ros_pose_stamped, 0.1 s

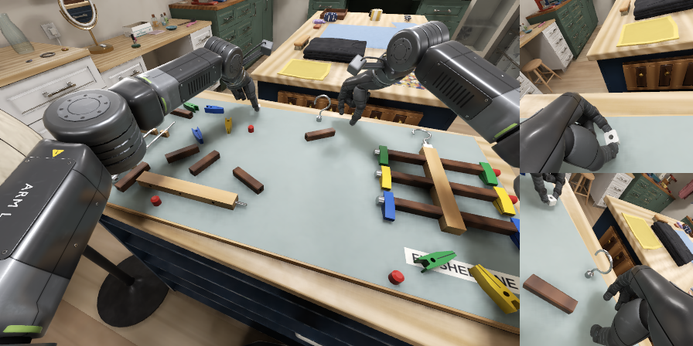R 715 -150 71, 0 0 -100, 92 40 0, 25, tips 15 19 125, 15 74 126, 6 44 74, -10 40 66, -21 39 60. L 787 119 49, 9 -33 -94, -97 -26 0, 5, tips 15 -33 124, 16 -62 125, 6 -44 68, -10 -40 60, -21 -40 54. Base. Camera 161 11 390, 69 11 -72, 14 -99 -2
right_pose: {position: {x: 0.7149, y: -0.1502, z: 0.0708}, orientation: {x: -0.548, y: -0.836, z: 0.001, w: 0.000}}
right_gripper: {position: 0.0247}
right_thumb: {thumb_x: 0.0151, thumb_y: 0.0192, thumb_z: 0.1246}
right_index: {index_x: 0.0154, index_y: 0.0742, index_z: 0.1255}
right_middle: {middle_x: 0.0060, middle_y: 0.0435, middle_z: 0.0744}
right_ring: {ring_x: -0.0101, ring_y: 0.0403, ring_z: 0.0659}
right_little: {little_x: -0.0214, little_y: 0.0390, little_z: 0.0598}
left_pose: {position: {x: 0.7867, y: 0.1191, z: 0.0495}, orientation: {x: 0.782, y: -0.599, z: 0.138, w: 0.105}}
left_gripper: {position: 0.0052}
left_thumb: {thumb_x: 0.0147, thumb_y: -0.0326, thumb_z: 0.1243}
left_index: {index_x: 0.0158, index_y: -0.0619, index_z: 0.1253}
left_middle: {middle_x: 0.0064, middle_y: -0.0437, middle_z: 0.0678}
left_ring: {ring_x: -0.0098, ring_y: -0.0401, ring_z: 0.0600}
left_little: {little_x: -0.0211, little_y: -0.0401, little_z: 0.0542}
base: {forward: 0.0000, left: 0.0000, turn_left: 0.000}

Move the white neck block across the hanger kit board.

right_pose: {position: {x: 0.6955, y: -0.1123, z: 0.0796}, orientation: {x: -0.545, y: -0.839, z: 0.000, w: 0.001}}
right_gripper: {position: 0.0249}
right_thumb: {thumb_x: 0.0154, thumb_y: 0.0195, thumb_z: 0.1249}
right_index: {index_x: 0.0156, index_y: 0.0740, index_z: 0.1257}
right_middle: {middle_x: 0.0059, middle_y: 0.0436, middle_z: 0.0745}
right_ring: {ring_x: -0.0101, ring_y: 0.0403, ring_z: 0.0657}
right_little: {little_x: -0.0211, little_y: 0.0398, little_z: 0.0594}
left_pose: {position: {x: 0.7457, y: 0.1093, z: 0.0694}, orientation: {x: 0.762, y: -0.622, z: 0.140, w: 0.109}}
left_gripper: {position: 0.0000}
left_thumb: {thumb_x: 0.0167, thumb_y: -0.0506, thumb_z: 0.1183}
left_index: {index_x: 0.0181, index_y: -0.0448, index_z: 0.1194}
left_middle: {middle_x: 0.0065, middle_y: -0.0437, middle_z: 0.0649}
left_ring: {ring_x: -0.0098, ring_y: -0.0411, ring_z: 0.0570}
left_little: {little_x: -0.0211, little_y: -0.0411, little_z: 0.0522}
base: {forward: 0.0001, left: 0.0000, turn_left: 0.000}
